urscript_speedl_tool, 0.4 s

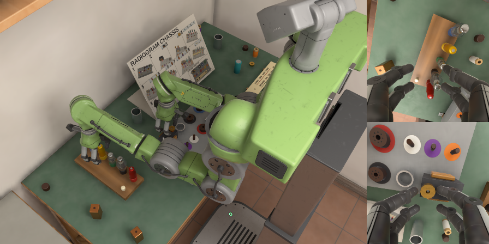R -53 1215 861, 0 100 0, -45 0 -89, 31, tips 18 -24 147, 18 23 147, -18 23 147, -18 -23 147. L -300 1156 704, 0 100 0, 31 0 95, 50, tips 18 33 147, 18 -33 147, -18 -33 147, -18 33 147. Base. Camera 1341, 1 81 59, 100 -1 0

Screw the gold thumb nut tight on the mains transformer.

speedl(in_tool([0.014, 0.031, 0.001, 0.01, 0.00, -2.04]), a=5) # right
rq_move(191) # right
set_thumb([0.000, 0.000, 0.000]) # right
set_index([0.000, 0.000, 0.000]) # right
set_middle([0.000, 0.000, 0.000]) # right
set_ring([0.000, 0.000, 0.000]) # right
speedl(in_tool([0.000, 0.000, 0.000, 0.00, 0.00, 0.00]), a=5) # left
rq_move(153) # left
set_thumb([0.000, 0.000, 0.000]) # left
set_index([0.000, 0.000, 0.000]) # left
set_middle([0.000, 0.000, 0.000]) # left
set_ring([0.000, 0.000, 0.000]) # left
set_base([0.000, 0.000, 0.000])
